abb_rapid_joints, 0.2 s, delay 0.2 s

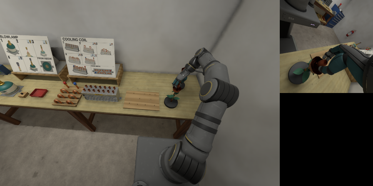R joints 27 45 20 62 15 99 -129, 492 -55 219, 1 0 -100, -48 88 0, 25, tips 12 21 105, 20 58 105, 6 59 105. Torso joints 566. Camera 15 164 731, 61 5 -79, 8 -100 0
MoveAbsJ [27.2,44.7,19.6,61.6,14.9,99.0,-129.4], vmax, fine, tool0;
g_MoveTo 25.1;
Set_thumb [12.4,20.6,104.6];
Set_index [19.8,58.2,105.4];
Set_middle [5.5,58.5,105.1];
Set_torso [566.3];

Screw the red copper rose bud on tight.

MoveAbsJ [24.3,48.7,20.5,55.1,9.1,106.0,-136.7], vmax, fine, tool0;
g_MoveTo 21.2;
Set_thumb [12.4,23.6,104.6];
Set_index [19.8,55.2,105.4];
Set_middle [5.5,56.5,105.1];
